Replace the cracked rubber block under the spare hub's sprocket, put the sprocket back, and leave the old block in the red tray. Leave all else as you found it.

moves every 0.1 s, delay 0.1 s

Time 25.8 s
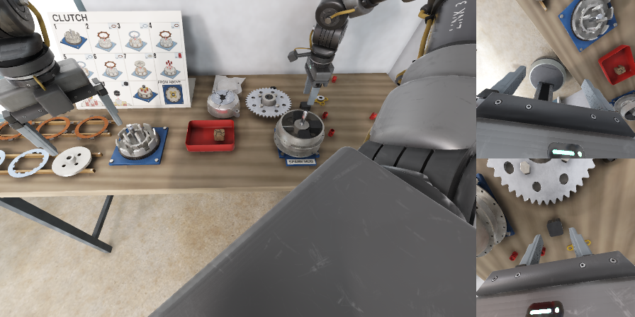C554 R562617403500600500498500600052e587515355 L426575320500600500576500564110e423481254

R500507500
R501514500
R501520500
R500520500
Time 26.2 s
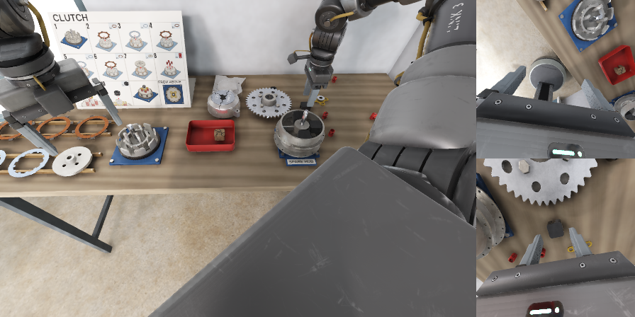C554 R562619403500600500498500600052e587516356 L426575320500600500576500564110e423481255

R500517500
R500511500
hold
R500501499
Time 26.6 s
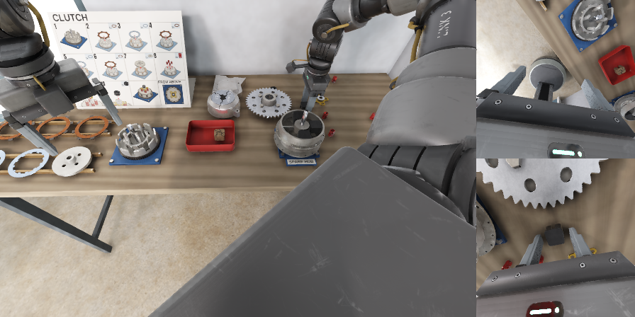C554 R562626403500600500498500600052e586520357 L426575320500600500576500564110e423481254

hold
R500500500500500500460
R500500500500500500460
R500500500500500500460
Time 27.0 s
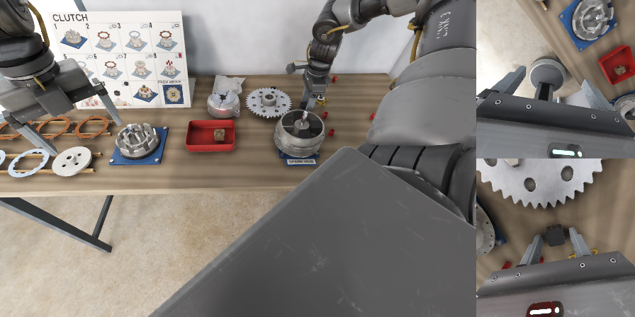C554 R562627403500600500498500600040e586521357 L426575320500600500576500564110e423481254

R500500500500500500467
R500500500
hold
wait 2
R500490499
